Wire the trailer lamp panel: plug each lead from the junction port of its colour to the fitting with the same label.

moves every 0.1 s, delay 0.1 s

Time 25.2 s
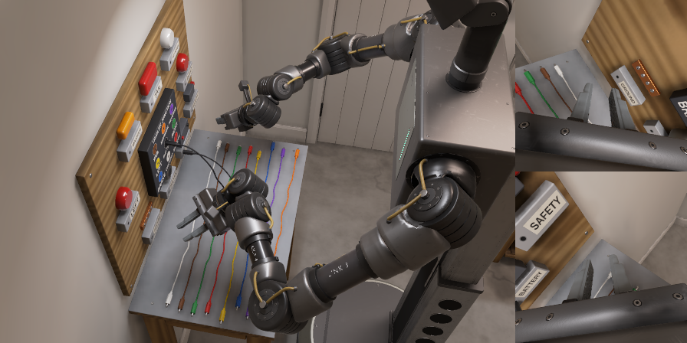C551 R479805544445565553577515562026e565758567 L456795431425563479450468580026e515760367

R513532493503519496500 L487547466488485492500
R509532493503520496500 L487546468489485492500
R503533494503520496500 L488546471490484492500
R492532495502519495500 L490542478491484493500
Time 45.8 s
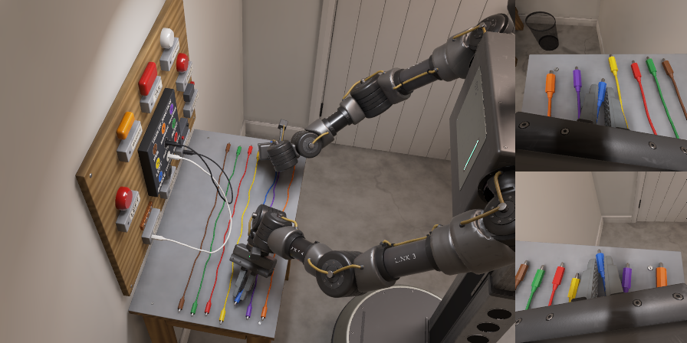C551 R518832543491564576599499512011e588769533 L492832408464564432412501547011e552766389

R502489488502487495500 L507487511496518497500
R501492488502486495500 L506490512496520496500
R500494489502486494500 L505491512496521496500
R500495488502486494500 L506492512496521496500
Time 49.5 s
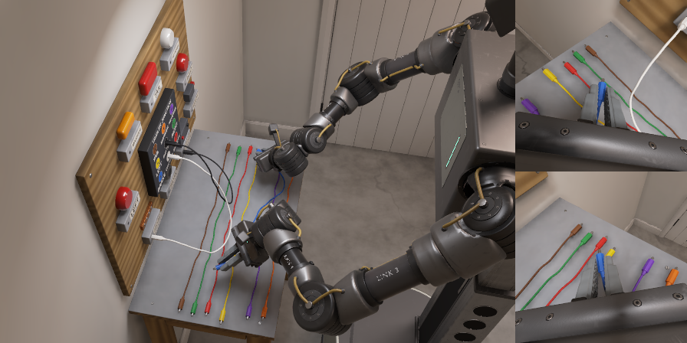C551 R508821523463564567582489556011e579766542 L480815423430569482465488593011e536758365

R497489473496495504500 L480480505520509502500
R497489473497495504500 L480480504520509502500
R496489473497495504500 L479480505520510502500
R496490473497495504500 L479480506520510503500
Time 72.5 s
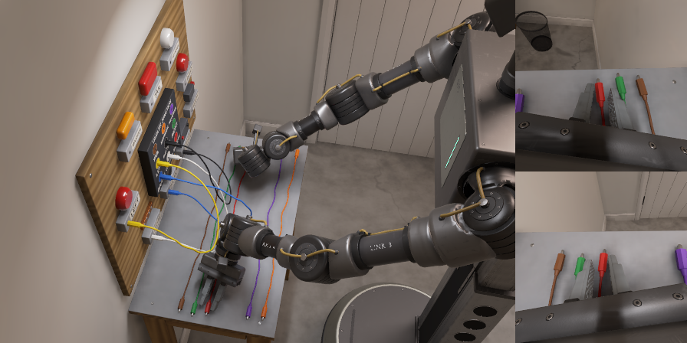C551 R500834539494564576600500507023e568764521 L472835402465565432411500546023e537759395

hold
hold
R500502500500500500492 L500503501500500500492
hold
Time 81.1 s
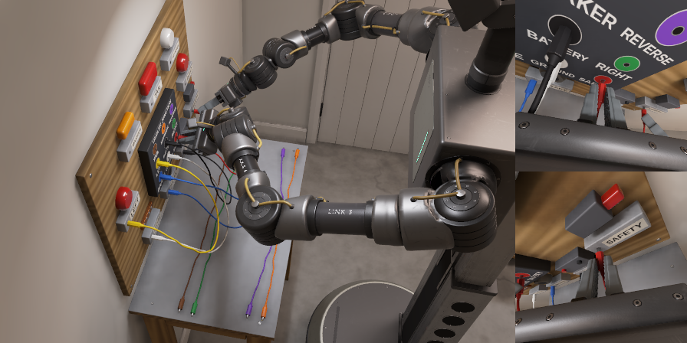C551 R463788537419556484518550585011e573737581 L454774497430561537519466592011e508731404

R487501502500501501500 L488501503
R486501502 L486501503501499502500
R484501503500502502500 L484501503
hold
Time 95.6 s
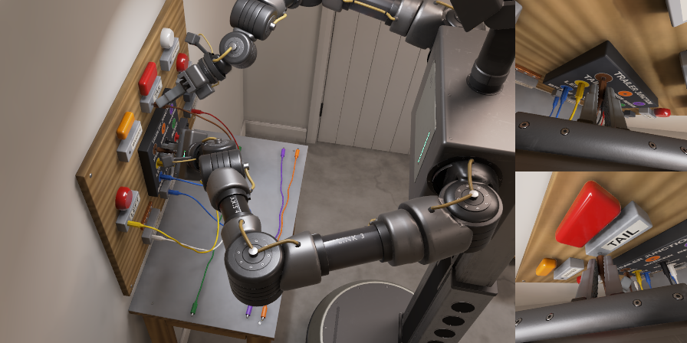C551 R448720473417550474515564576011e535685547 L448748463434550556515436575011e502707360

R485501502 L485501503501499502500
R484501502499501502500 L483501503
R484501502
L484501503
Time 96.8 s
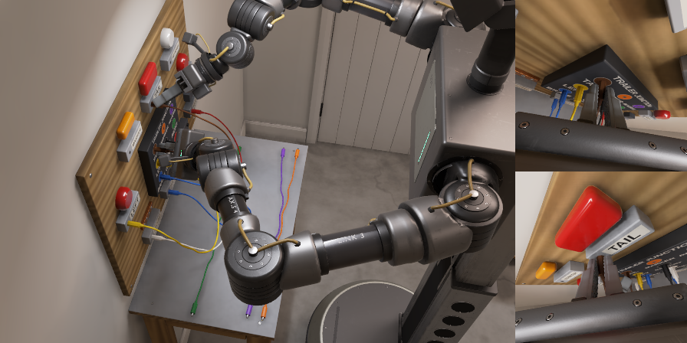C551 R446720474417549474515564575011e534686546 L447748463433549556515436575011e502707361

R503500500
L502500498
hold
hold
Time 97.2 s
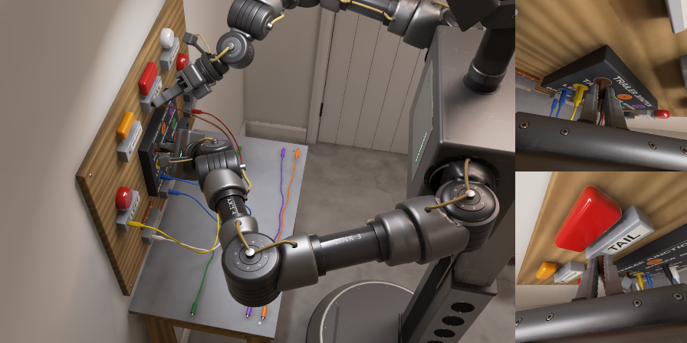C551 R446720474417549474514565575011e534686547 L447748463434549556515435575011e502707360

R501500500 L501500499
R500500500501500500512 L499500499500499500512
R499500500
L499500499
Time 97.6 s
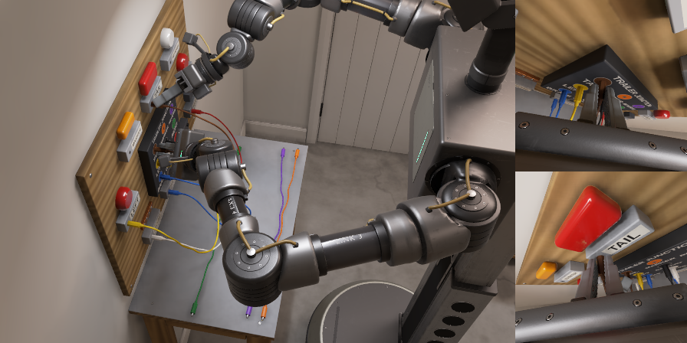C551 R446720474417549474514565575012e534686547 L447748463433549556515435575011e502707360

hold
R501499501500500499503 L501500499500500500503
R511495504 L508496493
R521492508 L517493484e504492482
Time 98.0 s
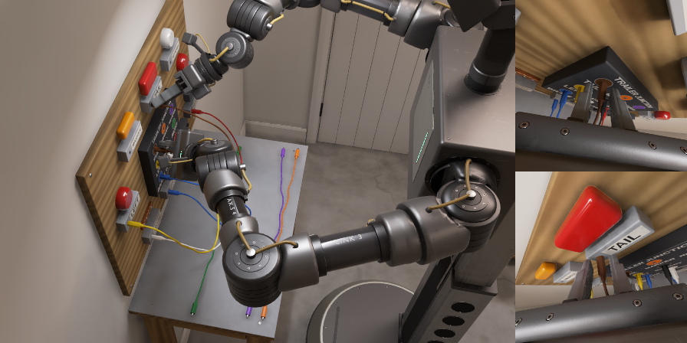C551 R446720474417549474515564575026e534686547 L446748463433549556515435575026e502707360

R527494512 L521495477
R528498514 L523501473
R529503518e514497524 L524509467
R532507521500500500500 L526512462
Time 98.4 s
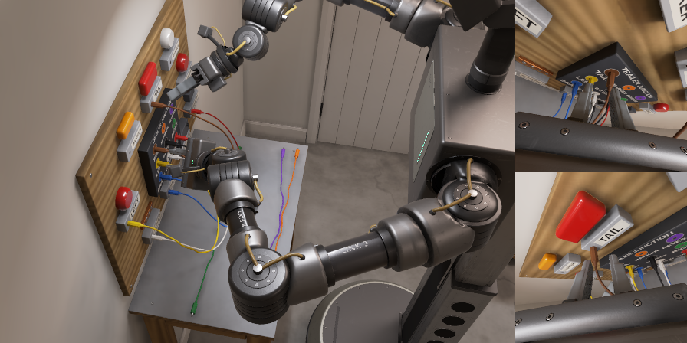C551 R456718478417549474515564575026e538684553 L454747454433549556515435575026e504706352

R536510525 L529516455
R540512527 L532517452
R542515529500501500500 L534522451
R540519530500503500500 L534527454500501500500
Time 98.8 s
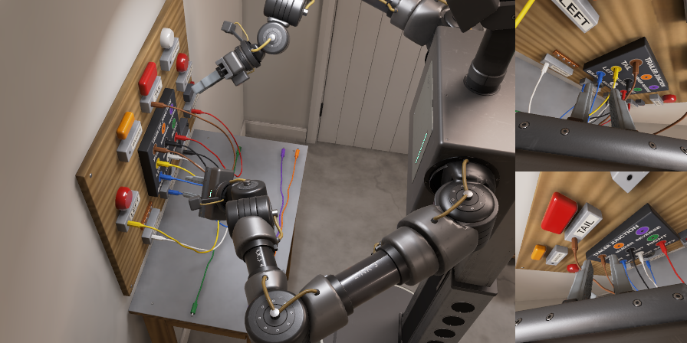C551 R470722488417549474515564575026e545685564 L465753437433549556515435575026e512710335

R534527533499506500500 L531536458500503500500e540522456
R527534534499508500500 L526543463500504500500
R519542535499510500500 L521551471500505500500
R513546535499512500500e514530516 L518557478501505500500
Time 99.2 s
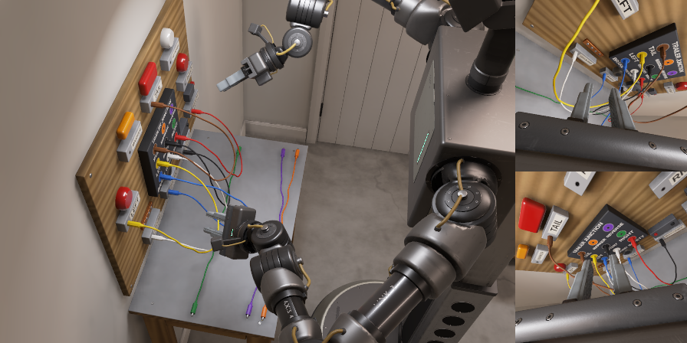C551 R482732500415548481520565573026e553690575 L477767421435549558517435574026e526718318

R507550535498515500500e512535511 L514560487501506500500
R502552534498516501500e512541509 L511562492501506500500
R498555532499517501500e513546506 L507563498500506500500
R497557531500517500500 L505563500500506500500
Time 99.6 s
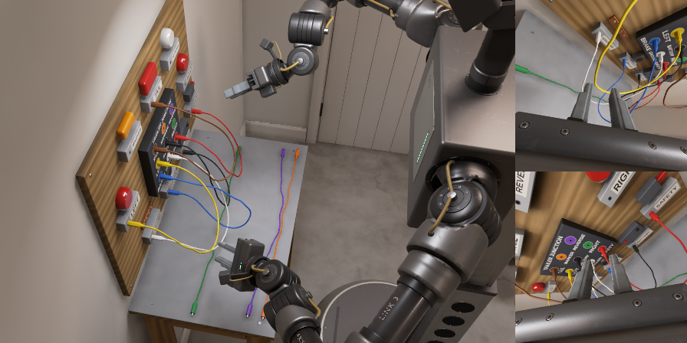C551 R485751513412547496533567567026e558704580 L482790416440549563523435572026e535730314

R499558531501517498500 L502558502498504500500
R503560530503517496500 L501554503497502500500
R507560528505516495500 L498546504494499501500
R510559524507514493500 L495540503492496501500
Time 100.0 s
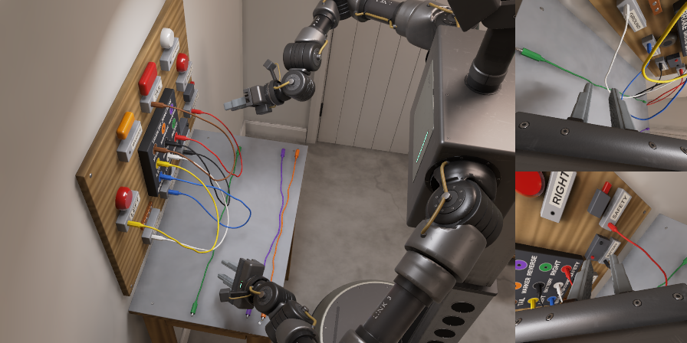C551 R485773525415550517549564559026e562719581 L483812417443551565527437573026e536741319

R515560523509512490500 L491531503490492502500e493518522
R519560521511511487500 L489522504489489502500
R523556520513510485500 L487512505487487502500
R525552517513508484500 L487505504486485502500
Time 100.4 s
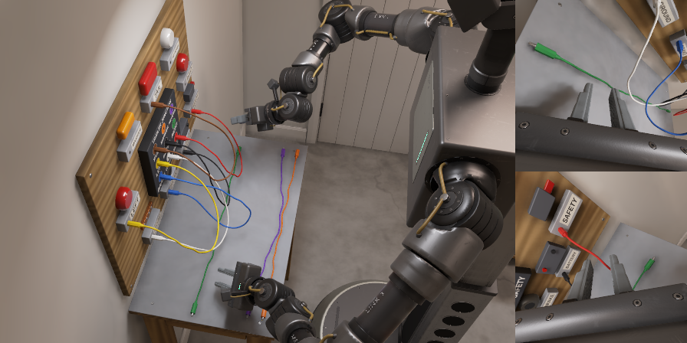C551 R490796533427558536566549557026e565735576 L479823418436557552520447583026e534749328

R524546514513507485500 L486500502486483502500
R520541510512507486500 L487500501486482501500
R515536507510508487500 L487500499487482500500
R511532506508508488500 L487501497488481500500
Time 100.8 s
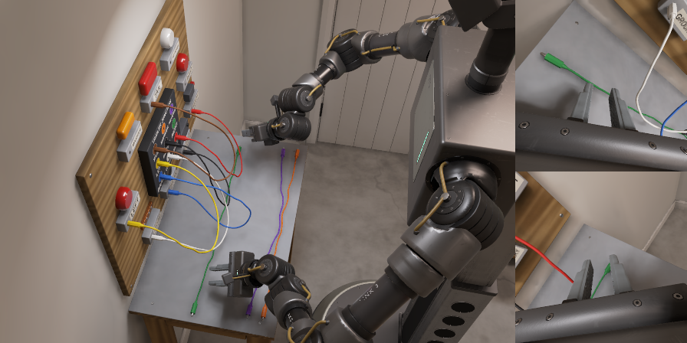C551 R498811538441563551578528556026e572755567 L475824419427562529504462592026e531754337

R507527504507508490500 L488501495489480499500
R504522502506508491500 L490502494490479499500
R501518499505509493500 L491503493491479498500
R497514498504509494500 L492504491492479498500
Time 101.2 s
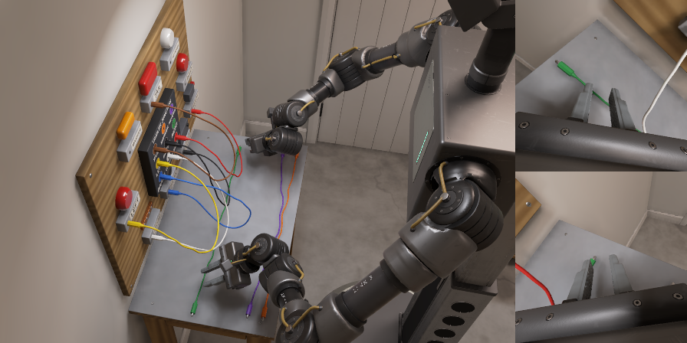C551 R502822540456565562586511549026e573765557 L470824418424565501480476595026e528759348

R493511496503509496500 L493504490493479497500
R490507495502509498500 L494504489493479497500
R489505493501509499500 L494505489494479497500
R488503493500509499500 L495505489494479497500
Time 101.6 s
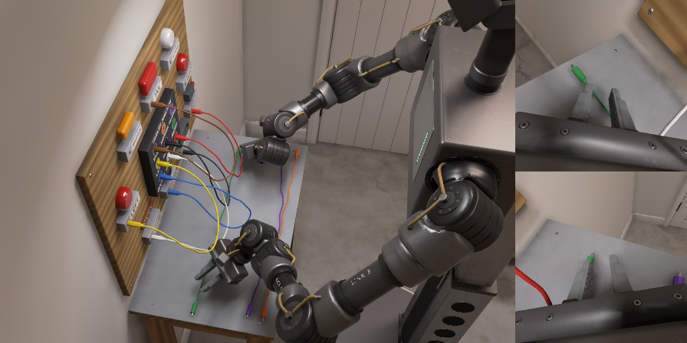C551 R499827538470564570593503538026e569768547 L467826413431566470451487586026e529764360

R487503493500509499500 L495505489495479497500
R487502493500509499500 L496504489495479497500
R487502493501508499500 L496505489495480497500
R489502494500508499500 L497504491495482498500
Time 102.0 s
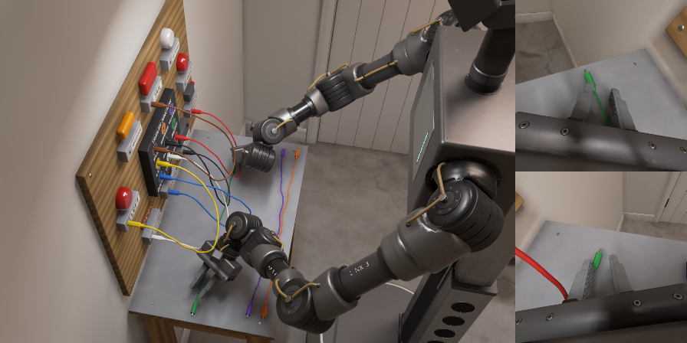C551 R494829536479565574597501526026e563768538 L465828409445566449429495570026e530767371

R491502495500506499500 L497503493496485498500
R494501496500505500500 L498501495497489499500
L499500497499494499500
hold
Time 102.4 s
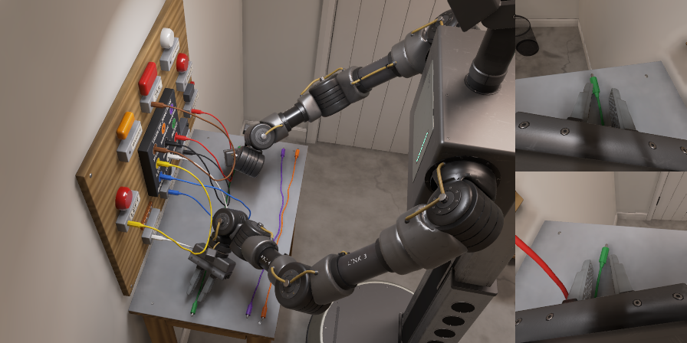C551 R491829534485565575598500519026e557766531 L464829407457565437417500556026e529768382

hold
L501500500
hold
R499502505 L499502496
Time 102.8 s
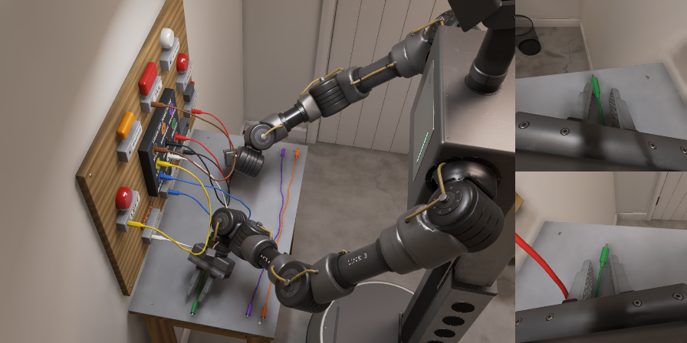C551 R491829534486564575598501518026e557765530 L464829406458565436416500555026e529768383

R498505513500499499500 L498505490499500500500
R498510517 L497510487
R499514514 L498515490
R501515507 L499515494
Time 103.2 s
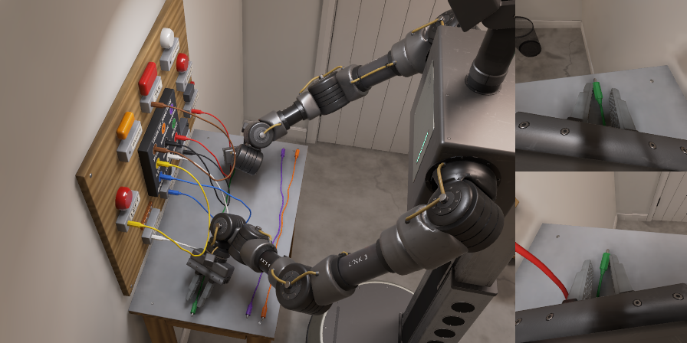C551 R490831537486564575598500519026e557765532 L463831404458564436416501555026e530768382

R501510502 L500511498
R500505500
R500502500
L500503500500500500500
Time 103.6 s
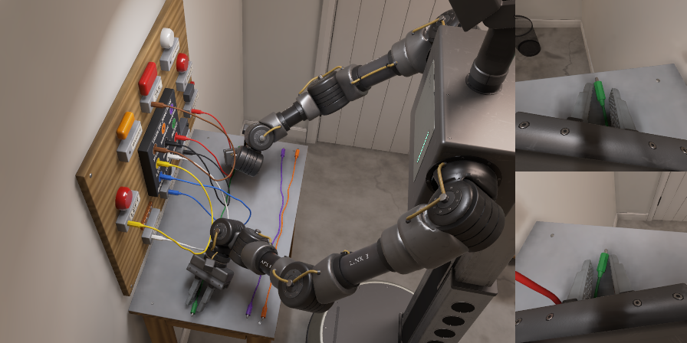C551 R490835539486564575598500519026e556764531 L463835402458564435416500555026e531769383

hold
R500502500500500500489 L500503500500500500489
hold
hold
hold
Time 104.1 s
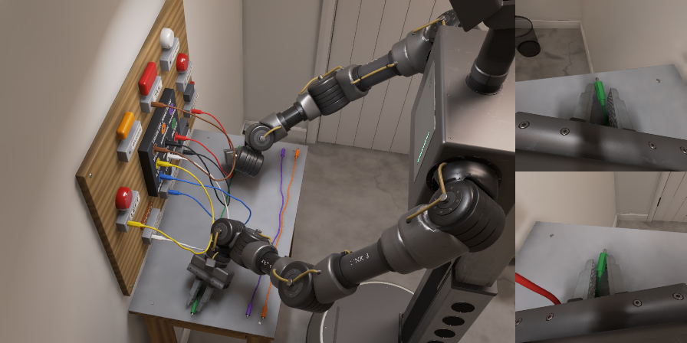C551 R491835539486564576598500519015e556764531 L463835402458563435416500555016e531769383

R498502500499500500485 L499503501501500499492
L499503501501500499493
L499503500501500500494
L499503500500500500494
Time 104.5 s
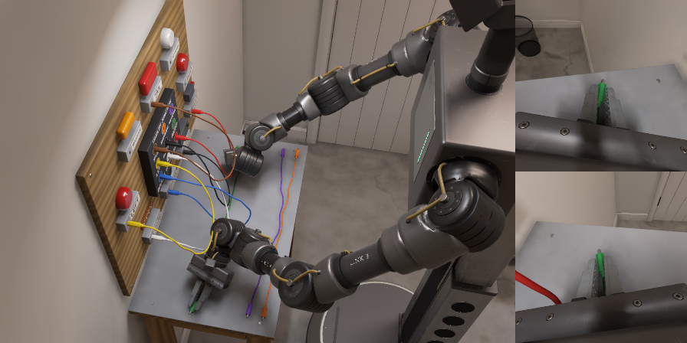C551 R491835539486564575598500519011e556764531 L463835402458564435416500554011e531769383

L499503500500500500494
hold
hold
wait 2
R503493496500498500500 L503493503501502500500
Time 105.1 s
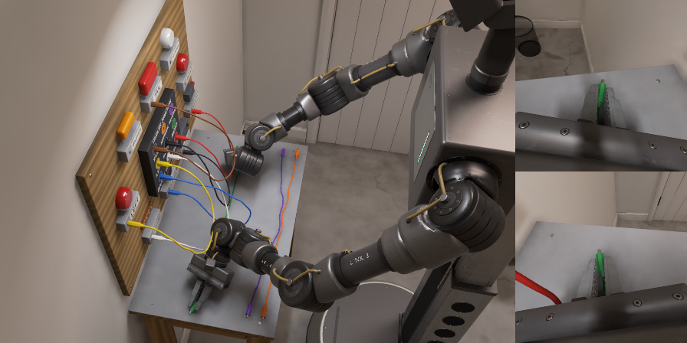C551 R491835539486564575598500519011e556764531 L463835402458563435416500554011e531769383

R508484493500496500500 L508485505502504501500
R519481491499491501500 L515482505503508502500
R529484491499487502500 L523487504504511504500
R539488492499482503500 L530491504505515505500
